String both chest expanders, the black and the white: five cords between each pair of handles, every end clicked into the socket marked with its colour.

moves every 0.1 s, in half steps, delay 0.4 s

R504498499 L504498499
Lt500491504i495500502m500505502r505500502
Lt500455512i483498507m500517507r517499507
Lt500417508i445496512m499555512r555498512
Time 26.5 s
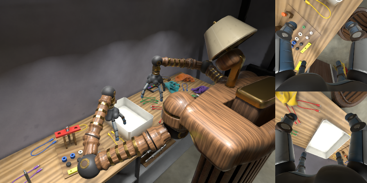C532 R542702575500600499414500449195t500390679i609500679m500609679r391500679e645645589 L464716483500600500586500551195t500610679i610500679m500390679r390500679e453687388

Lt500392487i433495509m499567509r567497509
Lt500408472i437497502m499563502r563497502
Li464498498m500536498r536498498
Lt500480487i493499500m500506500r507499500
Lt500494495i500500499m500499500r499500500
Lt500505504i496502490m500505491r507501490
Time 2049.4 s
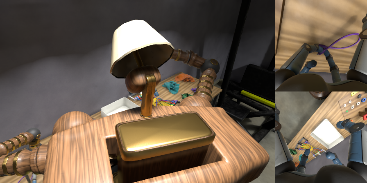C532 R510654517500600500430500572163t500352655i579501679m500535632r420500679e612606502 L342776451488599496535500406163t500649655i503499670m500466632r476501682e341661359

L500434486505486491500e502470471
L500430486503486492500
L496424486501484494500
L492420489501480496500
L491414491502476498500e502458486
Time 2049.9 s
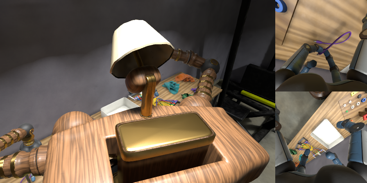C532 R510654517500600500430500572163t500352655i579501679m500535632r420500679e612606502 L343763447495600498543501410163t500649655i503499670m500466632r476501682e341655351

Re496502503 L487408492502474498500e502450490
L483404494500474498500e502448490
L485406494500474498500e503452493
L485406494500472500500e504450499
L483404494500472500500e506448497
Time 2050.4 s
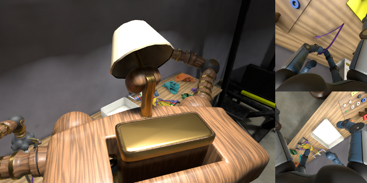C532 R510654517500600500430500572163t500352655i579501679m500535632r420500679e612606502 L341741444499600500558501419163t500649655i503499670m500466632r476501682e342644343

L485404496500472500500e506450499
L488402498500474500500e507448503
L492400501498476498500e506446511
L497398505500478498500e507446517
L501396508500478500500e508444515
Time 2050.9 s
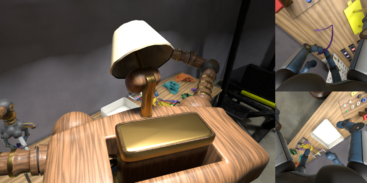C532 R510654517500600500430500572163t500352655i579501679m500535632r420500679e612606502 L336715443500600501578500437163t500649655i503499670m500466632r476501682e344629339

L503396508500480500500e509444521
L503394510500480500500e511444523
L506394511500480500500e510450525
L506394511500480500500e500478528
L503396510498480500500e498480531
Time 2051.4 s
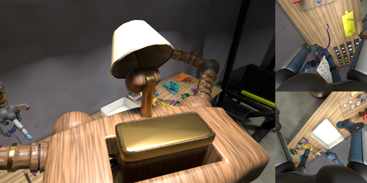C532 R510654517500600500430500572163t500352655i579501679m500535632r420500679e612606502 L333687444500600501590500457163t500649655i503499670m500466632r476501682e346614340

L503398508498480500500e509458531
L503396510500482500500e515446530
L505402509500482500500e515450532
L505414507500484500500e515454530
L505438505500488500500e510470527
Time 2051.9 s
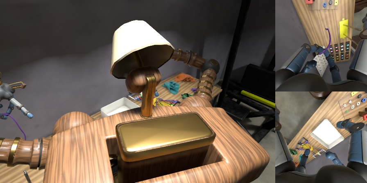C532 R510654517500600500430500572163t500352655i579501679m500535632r420500679e612606502 L334658447500600501597500476163t500649655i503499670m500466632r476501682e349603344

L505462503500494500500e499494522
L502482500498498500500e492508517
hold
hold
hold
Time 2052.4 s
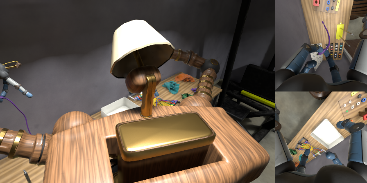C532 R510654517500600500430500572163t500352655i579501679m500535632r420500679e612606502 L334634450500600501600500491163t500649655i503499670m500466632r476501682e353590350

hold
hold
hold
hold
hold
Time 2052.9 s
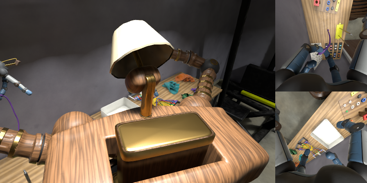C532 R510654517500600500430500572163t500352655i579501679m500535632r420500679e612606502 L334632450500600500600500492163t500649655i503499670m500466632r476501682e353591351

B500499500
B502497500
B504493500
B506488500
B508484500
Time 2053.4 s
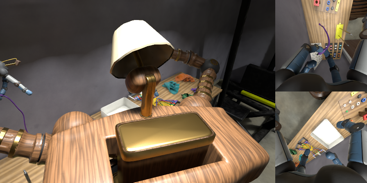C532 R510654517500600500430500572163t500352655i579501679m500535632r420500679e612606502 L334632450500600500600500492163t500649655i503499670m500466632r476501682e353591351

B511480500
B513476500
B515472500
B517469500
B518466500
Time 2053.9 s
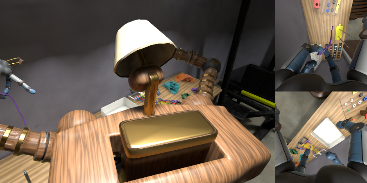C532 R514654520500600500430500572163t500352655i579501679m500535632r420500679e616606505 L338632454501600500600499492163t500649655i503499671m500466632r476501682e357591355

B520462500
B522458500
B524455500
B525453500
B527450500
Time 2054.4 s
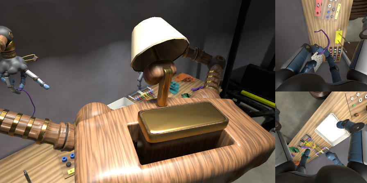C532 R527654533500600500430500572163t500352655i579501679m500535632r420500679e629606518 L351632467500600500600500492163t500649655i503499671m500466632r476501682e370591368

B528447500
B529445500
B530443500
B532441500
B533439500
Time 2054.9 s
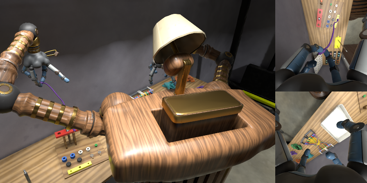C532 R550654556500600500430500572163t500352655i579501679m500535632r420500679e654606543 L374632489500600500600500492163t500649655i503499671m500466632r476501682e395591393

B533438500
B533437500
B534436500
B534435501
B534435501
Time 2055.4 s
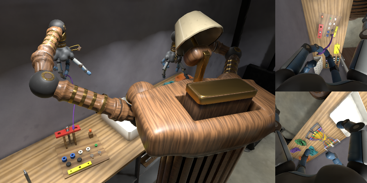C532 R574654579500600500430500572163t500352655i579501679m500535632r420500679e675606564 L398632512500600500600500492163t500649655i503499671m500466632r476501682e416591413

B535436500
B535436499
B534436500
B533436500
B533437500
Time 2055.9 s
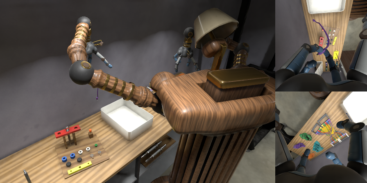C532 R603654607500600500430500572163t500352655i579501679m500535632r420500679e704606592 L427632540500600500600500493163t500649655i503499671m500466632r476501682e445591441

B533439500
B532441500
B531442500
B530444500
B528447500
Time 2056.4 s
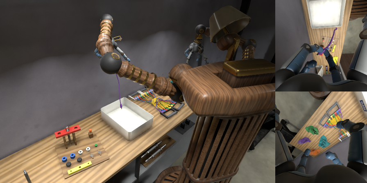C532 R632654635500600500430500572163t500352655i579501679m500535632r420500679e733606620 L456632568500600500600500492163t500649655i503499671m500466632r476501682e474591469

B527449500
B526451500
B524454501
B522458500
B521461500
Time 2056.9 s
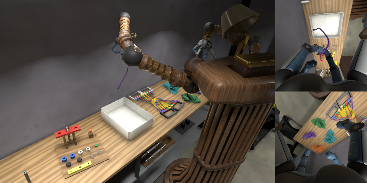C532 R660654663500600500430500572163t500352655i579501679m500535632r420500679e763606650 L484632596500600500600500492163t500649655i503499671m500466632r477501682e504591499

B520464500
B517467500
B515471500
B513475500
B511479500
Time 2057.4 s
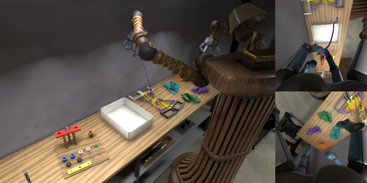C532 R678654680500600500430500572163t500352655i579501679m500535632r420500679e779606665 L502632613500600500600500492163t500649655i503499671m500466632r477501682e520591514

B509483500
B507487500
B505491500
B503495500
hold
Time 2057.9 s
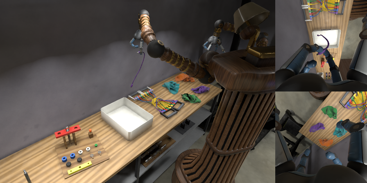C532 R690654692499600500430500572163t500352655i579501679m500535632r420500679e791606677 L514632625500600500600500493163t500649655i503499671m500466632r477501682e533591526

hold
hold
hold
hold
hold
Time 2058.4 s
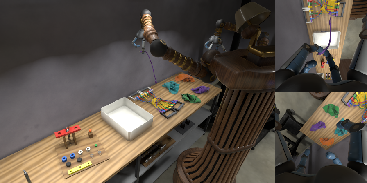C532 R694654696500600500430500572163t500352655i579501679m500535632r420500679e795606681 L518632629500600500600500493163t500649655i503499671m500466632r477501682e536591530

hold
L511502506
L523508519
L540516539500498500500
L557524558e493498552
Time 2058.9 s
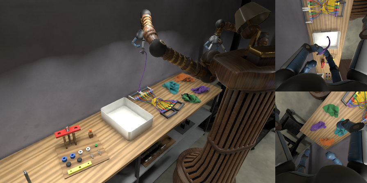C532 R693654696500600500430500572163t500352655i579501679m500535632r420500679e795606681 L517632629500600500600500493163t500649655i503499671m500466632r477501682e536591530

L569530573e493496564
L575530580500498502500e489508574
L577532582e478536586
L576534580502498500500
L574536578502496500500
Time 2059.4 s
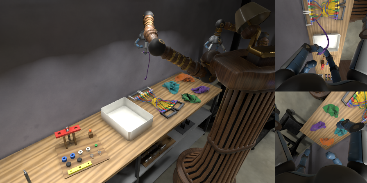C532 R693654695500600500430500572163t500352655i579501679m500535632r420500679e795606681 L525636637501600500600499494163t500649655i503499671m500466632r477501682e535591536

L574538576
L571544572e504514584
L565552569502500500500e508516580
L561558568502498500500e507524578
L556562564e507530578
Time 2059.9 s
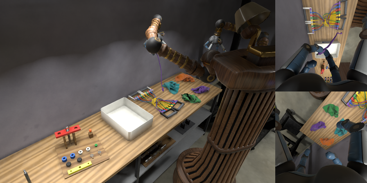C532 R693654696500600500430500572163t500352655i579501679m500535632r420500679e795606681 L545646660500600499600500496163t500649655i503499671m500466632r477501682e532595559

L553564561e509532575
L551566557e511536571
L542570548504498499500e509538561
L532576536e505542548
L519578519e499546533
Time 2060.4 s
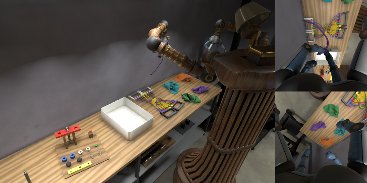C532 R694654696500600500430500572163t500352655i579501679m500535632r420500679e795606681 L562662680499600499600501498163t500649655i503499671m500466632r477501682e534600581

L509578507e495546521
L502578500e494544515
L498578498e494544513
L493578495
L487580492500498500500
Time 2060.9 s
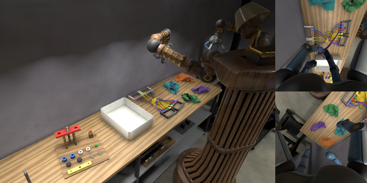C532 R694654696500600500430500572163t500352655i579501679m500535632r420500679e795606681 L573685693500600499600500499163t500649655i503499671m500466632r477500682e535612595

L478580487500494500500e489544496
L469578482502494500500
L467576481502494500500
L467578479502494500500
L463576479502494502500e490542485
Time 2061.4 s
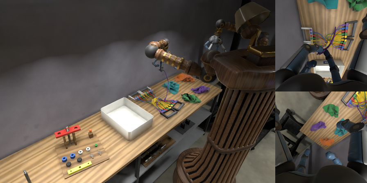C532 R694654696500600500430500572163t500352655i579501679m500535632r420500679e795606681 L570708692500600499600500500163t500649655i503499671m500466632r477500682e532624595

L460572476500494502500e492536485
L457566470500494500500e491534481
L452560463500492500500
L445554458502492502500
L443552458502492502500
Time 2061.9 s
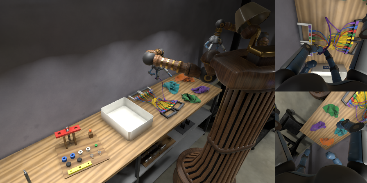C532 R693654696500600500430500572163t500352655i579501679m500535632r420500679e795606681 L561728688500600500600500506163t500649655i503499671m500466632r477501682e529634591

L443550456500492500500
L445550456500492500500e493528469
Re494500503 L445550458500492502500e495524468
L447548457500492502500e496526470
L449544457500492500500e495528468
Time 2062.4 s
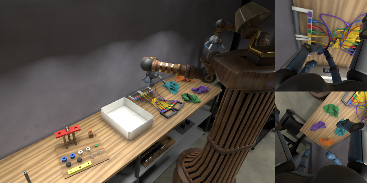C532 R693654695500600500430500572163t500352655i579501679m500535632r420500679e795606681 L547745678500600500599500513163t500649655i503499671m500466632r477501682e526643580

L452534461500492500500e496518474
L456534460500494502500
L458528462500494502500
L460526461500494500500
L464526463500494500500
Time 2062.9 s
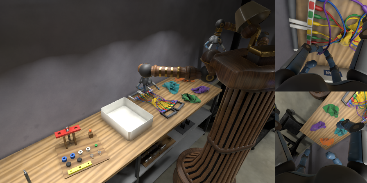C532 R693654696500600500430500572163t500352655i579501679m500535632r420500679e795606681 L530761665500600500598500521163t500649655i503499671m500466632r477501682e523651568

L471522470500496502500
L479514479500496502500e501506492
L490504487
L499498496
L504498499
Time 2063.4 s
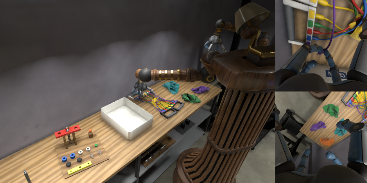C532 R693654695500600500430500572163t500352655i579501679m500535632r420500679e795606680 L519769656501600500596500526163t500649655i503499671m500466632r477501682e523655560

hold
hold
hold
hold
L504500497500492500500
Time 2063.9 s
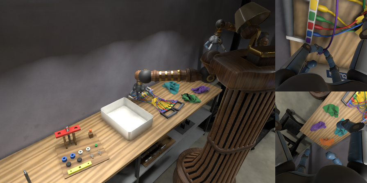C532 R693654696500600500430500572163t500352655i579501679m500535632r420500679e795606681 L516771653500600500596500528163t500649655i503499671m500466632r477501682e523656559

L505504495500484500500
L505510493500476500500
L507514491502470500500
L507514491502468500500e502510498
L507512491500470500500
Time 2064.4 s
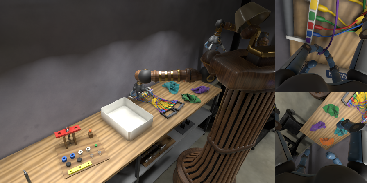C532 R693654696500600500430500572163t500352655i579501679m500535632r420500679e795606681 L516771653500600500595500530163t500649655i503499671m500466632r477501682e523656558

L507512491500470502500
L507514491500470502500
L505514493500476500500
L503516495500486500500
L502514498500494500500
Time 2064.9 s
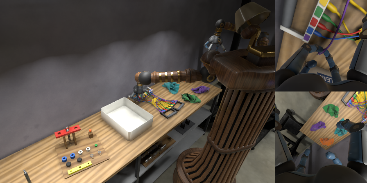C532 R693654695500600500430500572163t500352655i579501679m500535632r420500679e795606681 L517775651500600500584500555163t500649655i503499671m500466632r477501682e523659557

L502510498
L504504497
L504500499
hold
hold
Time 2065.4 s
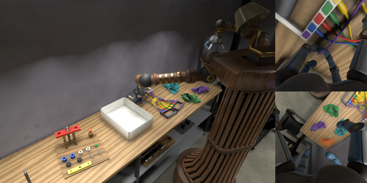C532 R693654696500600500430500572163t500352655i579501679m500535632r420500679e795606681 L518780650500600500572500570163t500649655i503499671m500466632r477501682e524663556

Li513500507r502499497
Li508500501r500499498
Li508500501r499499498
Li508500500r501499498
Li513500505r503500498
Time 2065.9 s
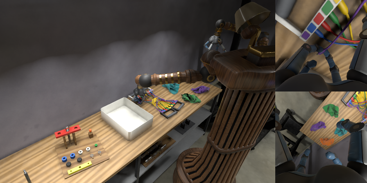C532 R693654696500600500430500572163t500352655i579501679m500535632r420500679e795606681 L518781650500600500572500569163t500649655i503499671m500466632r477500682e524664556

Li508500505
Li502501503r502501500
Li499501502
hold
hold
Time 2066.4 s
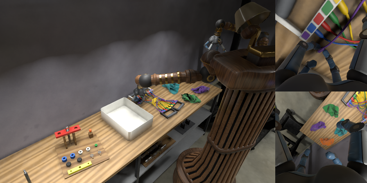C532 R693654696500600500430500572163t500352655i579501679m500535632r420500679e795606681 L518781650500600500572500569163t500649655i517499675m500466632r478499679e524664556

hold
hold
L505498495500506500500e499494508
L507500491500512500500
L505502493
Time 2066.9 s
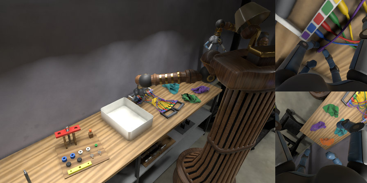C532 R693654696500600500430500572163t500352655i579501679m500535632r420500679e795606681 L518781650500600500572500569163t500649655i520500679m500466632r480500679e524664556

L501504496500504500500
hold
L502500500
Li499499500r500499500
hold
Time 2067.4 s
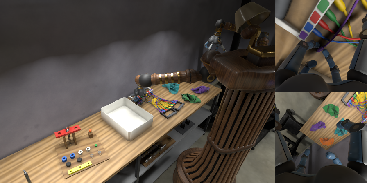C532 R693654696500600500430500572163t500352655i579501679m500535632r420500679e795606681 L519781649500600500576500565163t500649655i520500679m500466632r480500679e524663556

Li499499501r499499501
hold
Li501500501
Li502500501
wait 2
L504498497
L503496495500504500500
L503494495500508502500i501501499r500501500
L503496495500510502500
L504498497
L504500499500502500500
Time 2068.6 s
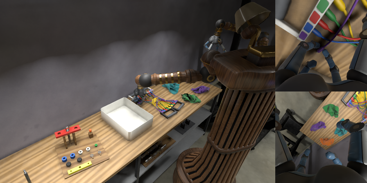C532 R693654696500600500430500572163t500352655i579501679m500535632r420500679e795606681 L519782649500600500576500565163t500649655i519500679m500466632r480499679e524663556

hold
L502500498
Lr500500499
Lr500499499
L502498500r499498499
